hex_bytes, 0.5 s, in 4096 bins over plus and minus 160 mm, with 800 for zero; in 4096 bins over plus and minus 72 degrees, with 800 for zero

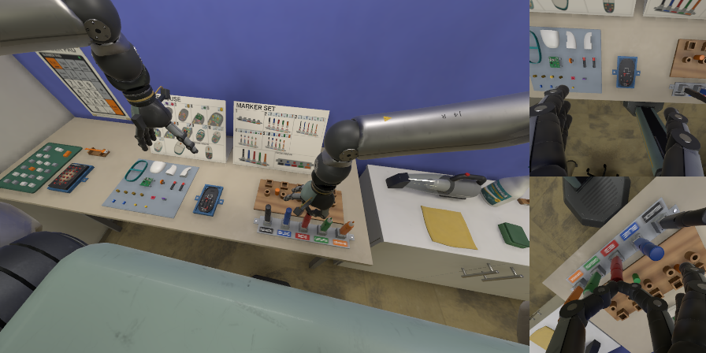R 151 537 249, 1 100 0, -71 0 70, 0, tips 0 -7 143, 23 87 140, 0 4 145, -23 89 140. L -286 378 390, 0 100 0, 98 0 -21, 126, tips 0 76 145, 23 -74 147, 0 -74 147, -23 -74 147. Base. Camera 707, 0 81 59, 100 0 0

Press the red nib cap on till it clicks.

7F58087BA800800800FFF80080D7F98007BF8208008008008007BE81E802800801800800800000800800800800800800800800800800800800800800800
